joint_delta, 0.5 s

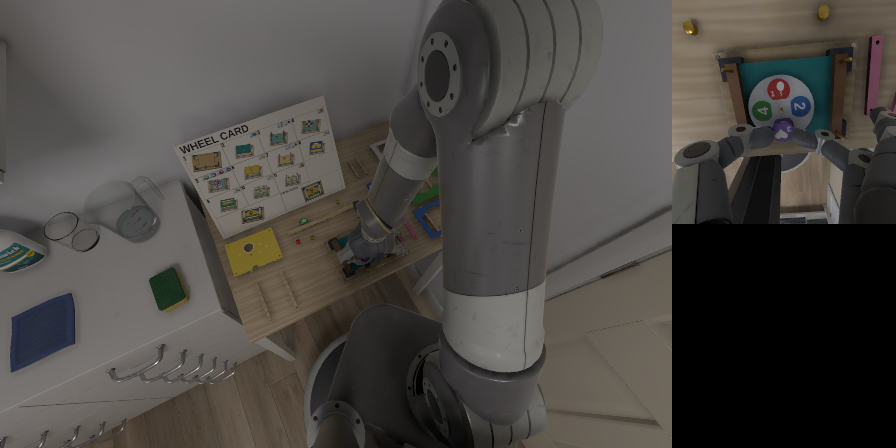R joints -35 32 2 140 -14 4 99, 341 216 45, 6 6 -100, 63 -77 0, 21, tips 0 -24 158, 30 111 166, 0 20 160, -30 111 167. Torso joints 831. Base. Head 20 62. Camera 0 178 860, 44 16 -88, 35 -94 0

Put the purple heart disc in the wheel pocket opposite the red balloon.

R467526466517523412520485t500502499i500500500m500498499r500500500 B500500500
